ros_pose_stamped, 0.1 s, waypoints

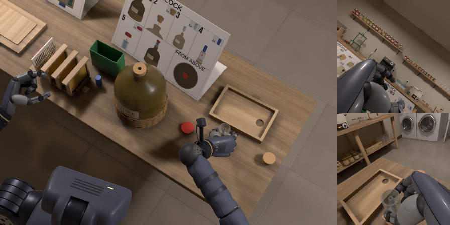R 613 -198 104, 71 18 -68, 24 -97 0, 18, tips 15 23 124, 15 69 125, 6 43 67, -10 40 59, -21 40 54. L 416 326 380, 55 -84 2, -77 -52 -38, 26, tips 15 -18 124, 15 -75 125, 6 -43 74, -10 -40 66, -21 -39 60. Camera -157 -252 1709, 42 14 -89, 37 -93 3
right_pose: {position: {x: 0.6132, y: -0.1978, z: 0.1040}, orientation: {x: -0.911, y: -0.112, z: -0.394, w: 0.048}}
right_gripper: {position: 0.0177}
right_thumb: {thumb_x: 0.0150, thumb_y: 0.0235, thumb_z: 0.1239}
right_index: {index_x: 0.0145, index_y: 0.0689, index_z: 0.1248}
right_middle: {middle_x: 0.0063, middle_y: 0.0435, middle_z: 0.0672}
right_ring: {ring_x: -0.0096, ring_y: 0.0403, ring_z: 0.0593}
right_little: {little_x: -0.0211, little_y: 0.0400, little_z: 0.0537}
left_pose: {position: {x: 0.4165, y: 0.3264, z: 0.3803}, orientation: {x: 0.540, y: -0.444, z: 0.683, w: 0.211}}
left_gripper: {position: 0.0260}
left_thumb: {thumb_x: 0.0148, thumb_y: -0.0182, thumb_z: 0.1242}
left_index: {index_x: 0.0147, index_y: -0.0751, index_z: 0.1254}
left_middle: {middle_x: 0.0061, middle_y: -0.0433, middle_z: 0.0742}
left_ring: {ring_x: -0.0097, ring_y: -0.0401, ring_z: 0.0661}
left_little: {little_x: -0.0214, little_y: -0.0390, little_z: 0.0597}

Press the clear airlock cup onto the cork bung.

right_pose: {position: {x: 0.6133, y: -0.1947, z: 0.1188}, orientation: {x: -0.911, y: -0.112, z: -0.394, w: 0.048}}
right_gripper: {position: 0.0033}
right_thumb: {thumb_x: 0.0199, thumb_y: 0.0632, thumb_z: 0.1069}
right_index: {index_x: 0.0222, index_y: 0.0309, index_z: 0.1070}
right_middle: {middle_x: 0.0063, middle_y: 0.0435, middle_z: 0.0662}
right_ring: {ring_x: -0.0097, ring_y: 0.0403, ring_z: 0.0581}
right_little: {little_x: -0.0208, little_y: 0.0400, little_z: 0.0530}
left_pose: {position: {x: 0.4294, y: 0.3374, z: 0.3800}, orientation: {x: 0.572, y: -0.419, z: 0.676, w: 0.201}}
left_gripper: {position: 0.0264}
left_thumb: {thumb_x: 0.0148, thumb_y: -0.0178, thumb_z: 0.1242}
left_index: {index_x: 0.0143, index_y: -0.0754, index_z: 0.1254}
left_middle: {middle_x: 0.0060, middle_y: -0.0433, middle_z: 0.0743}
left_ring: {ring_x: -0.0097, ring_y: -0.0401, ring_z: 0.0654}
left_little: {little_x: -0.0203, little_y: -0.0391, little_z: 0.0598}
